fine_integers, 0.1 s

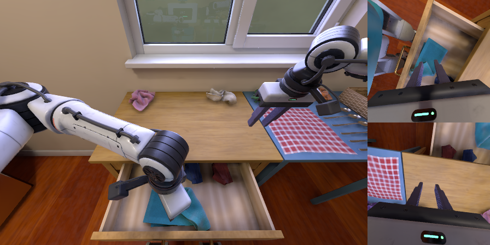R 473 -267 969, 25 0 -97, 0 100 0, 41. L 257 53 856, 1 9 -100, 84 53 5, 37. Base. Head 0 45. Camera 151 0 1290, 71 0 -71, 0 -100 0
47308,-26680,96881,38,28839,48,4087,25714,5268,85630,-14904,-27168,-1299,3684,0,0,0,-8,7855

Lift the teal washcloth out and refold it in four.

47304,-26686,96887,42,28840,32,4087,25518,7309,85633,-12926,-28381,-845,3384,-12,-1,0,-8,7858
